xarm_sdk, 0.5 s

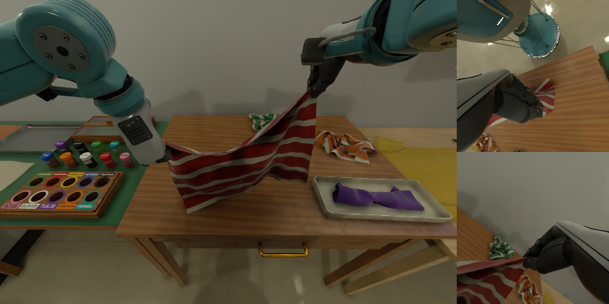R 490 -162 1185, 39 -7 -92, 91 -9 40, 0, tips 15 41 125, 21 48 125, 7 47 125. L 458 154 1064, 69 10 -72, 62 44 65, 0, tips 13 -39 125, 21 -48 125, 4 -46 125. Base. Head 0 42. Camera 176 0 1308, 74 0 -67, 0 -100 0
right.set_servo_cartesian([490.4, -162.3, 1185.2, 156.6, 1.8, 83.6])
right.set_gripper_position(0)
right.move_thumb(14.5, 41.1, 124.6)
right.move_index(21.5, 48.2, 125.0)
right.move_middle(6.6, 47.2, 125.1)
left.set_servo_cartesian([458.0, 154.5, 1064.0, 137.9, 13.8, 112.9])
left.set_gripper_position(0)
left.move_thumb(13.3, -38.5, 124.9)
left.move_index(21.5, -47.5, 124.8)
left.move_middle(3.6, -46.2, 125.2)
base.move(0.0, 0.0, 0.0)
head.move(0.1, 42.1)

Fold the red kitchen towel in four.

right.set_servo_cartesian([480.5, -173.9, 1162.9, 160.4, 0.7, 91.6])
right.move_thumb(19.3, 71.5, 109.2)
right.move_index(18.4, 27.7, 114.3)
right.move_middle(4.8, 37.8, 119.8)
left.set_servo_cartesian([468.5, 171.4, 1122.7, 142.2, 3.9, 98.5])
left.move_thumb(19.0, -71.3, 109.4)
left.move_index(18.1, -27.7, 114.7)
left.move_middle(5.3, -36.2, 119.3)
base.move(0.1, 0.0, 0.0)
